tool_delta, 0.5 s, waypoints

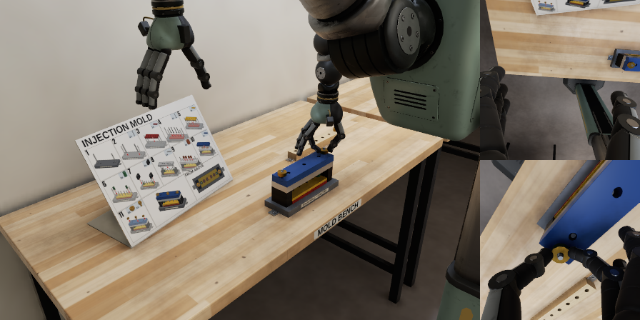R 235 528 1120, 0 100 0, -100 0 1, 17, tips 0 -18 144, 23 77 145, 0 17 146, -23 78 145. L -138 243 814, 0 100 0, 73 0 69, 126, tips 0 76 145, 23 -74 147, 0 -74 147, -23 -74 147. Base. Camera 655, -2 45 89, 100 4 0

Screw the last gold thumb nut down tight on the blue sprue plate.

R500500500500500524485t500521490i500500500m500466481r500500500 L500501500500500500500 B500500500
